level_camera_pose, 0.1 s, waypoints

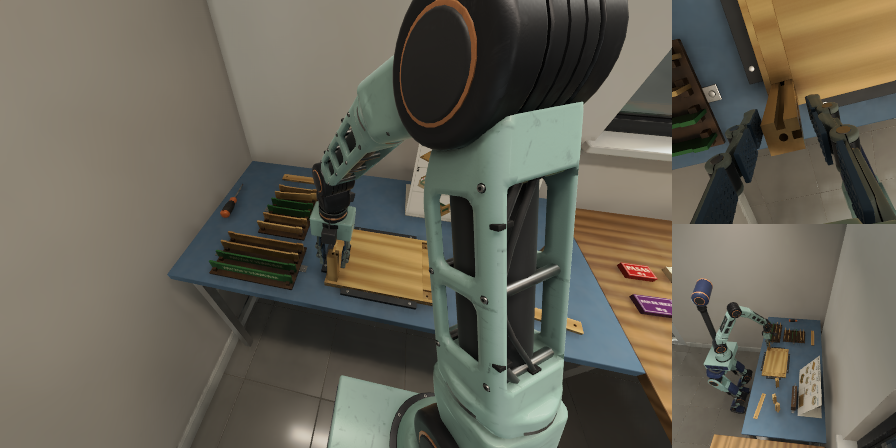R -8 585 400, -1 100 0, 98 1 -21, 46. Base. Head 12 48. Camera 695, 0 74 67, 100 0 0
R498646350499600500598501479046 B500500500 E500500

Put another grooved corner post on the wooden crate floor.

R499638350500600500598500479058
